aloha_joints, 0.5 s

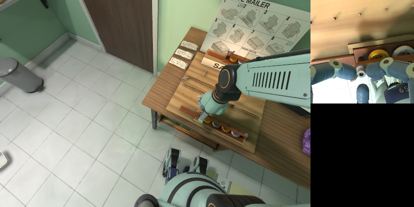R joints -15 -1 134 -5 36 159, 286 77 89, -1 0 -100, -77 -64 1, 21, tips 0 -18 131, 16 5 132, -18 11 132. Torso joints 169. Base. Camera 37 228 615, 39 12 -91, 29 -96 0
[-0.253, -0.019, 2.346, -0.082, 0.636, 2.769, 0.15, 0.000, -0.018, 0.131, 0.016, 0.005, 0.132, -0.018, 0.011, 0.132, 0.169, 0.000, 0.000, 0.000]

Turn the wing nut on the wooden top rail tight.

[-0.256, -0.042, 2.334, -0.081, 0.671, 1.862, 0.17, 0.000, -0.020, 0.132, 0.018, 0.010, 0.133, -0.017, 0.010, 0.133, 0.169, 0.000, 0.000, 0.001]
